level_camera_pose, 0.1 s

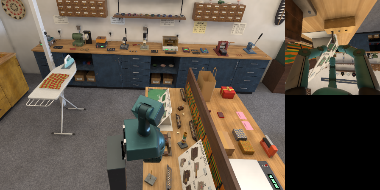R 162 1291 1211, 16 60 78, -79 -40 47, 35, tips 0 -26 153, 22 13 153, -22 13 152. Base. Camera 1411, 1 59 81, 100 -3 0
R540823553516560578421460547035t500500500i500500500m500500500 B500500500

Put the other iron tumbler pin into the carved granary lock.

R541826557516560578421460547035
